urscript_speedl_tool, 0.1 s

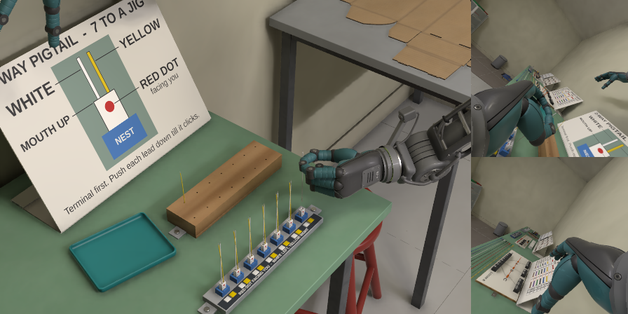R -309 536 898, -27 91 -31, -61 -41 -68, 96, tips 15 -12 123, 21 106 124, 4 106 125, -13 107 122. L 99 806 945, -93 8 36, 37 13 92, 0, tips 17 -39 107, 20 -50 108, 7 -45 65, -10 -42 58. Base. Camera 941, -1 64 77, 100 1 0

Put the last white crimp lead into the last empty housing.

speedl(in_tool([0.000, 0.000, 0.000, 0.00, 0.00, 0.00]), a=5) # right
rq_move(0) # right
set_thumb([0.000, 0.000, 0.000]) # right
set_index([0.000, 0.000, 0.000]) # right
set_middle([0.000, 0.000, 0.000]) # right
set_ring([0.000, 0.000, 0.000]) # right
speedl(in_tool([-0.053, -0.005, -0.023, 0.00, 0.00, 0.00]), a=5) # left
rq_move(255) # left
set_thumb([0.000, 0.000, 0.000]) # left
set_index([0.000, 0.000, 0.000]) # left
set_middle([0.000, 0.000, 0.000]) # left
set_ring([0.000, 0.000, 0.000]) # left
set_base([0.000, 0.000, 0.00])
